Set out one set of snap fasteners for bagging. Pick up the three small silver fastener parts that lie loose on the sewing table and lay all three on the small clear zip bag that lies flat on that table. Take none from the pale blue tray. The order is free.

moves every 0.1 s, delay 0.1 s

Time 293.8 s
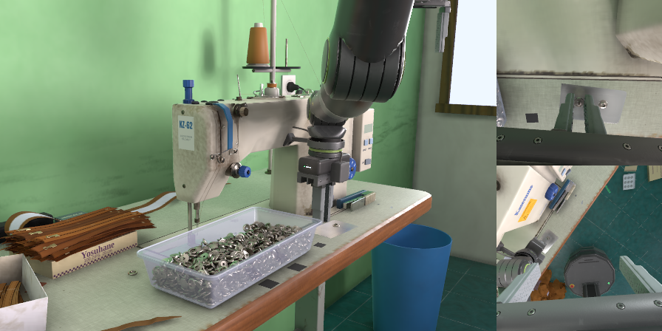C510 R581489498500600500600500505110e615460439 L539572483498600502567500574013e539494411

L503505501
L502501500500500500500
hold
hold
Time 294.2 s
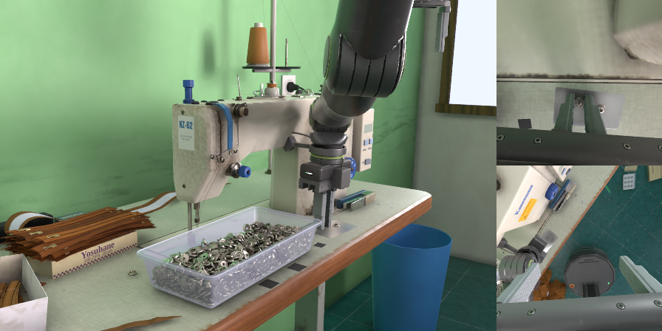C510 R581489498500600500600500505110e615460439 L539574483497600502567500574013e539493413

L501499499500500500510
L501499498500500500509
hold
hold
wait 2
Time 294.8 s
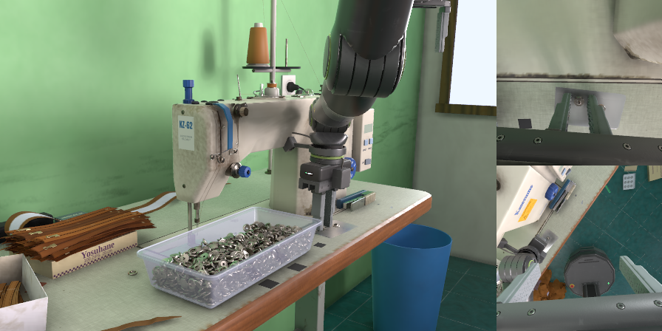C510 R581489498500600500600500505110e615460439 L539574483497600502567500574022e539493412

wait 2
L499493498
L497488495
L494482489501500500500
L491476483
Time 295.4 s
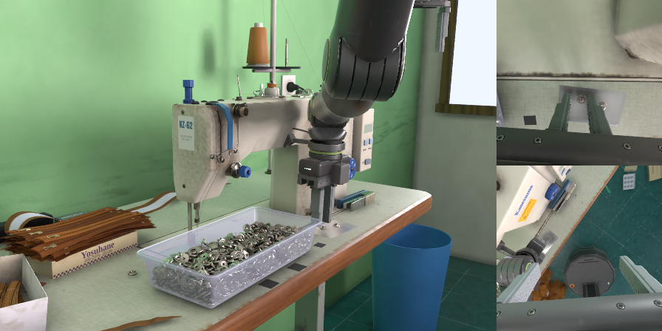C510 R581489498500600500600500505110e615460439 L538569481498600503567500574022e538496408

L486473475501500499500
L482473468502500499500
L478475462502500500500
L476478459
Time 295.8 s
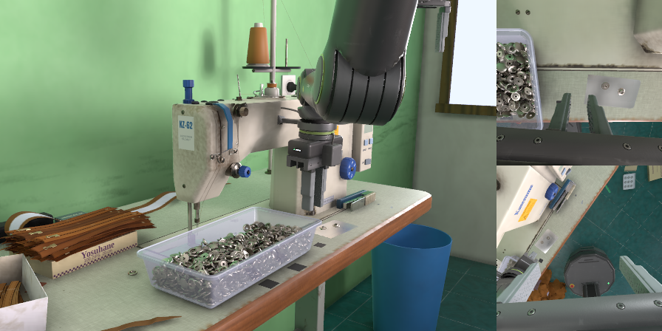C510 R581489498500600500600500505110e615460439 L530558468499600506567497574022e533502391

L475483457501500501500
L474486458502500501500
L472488458
L470491458501500500500
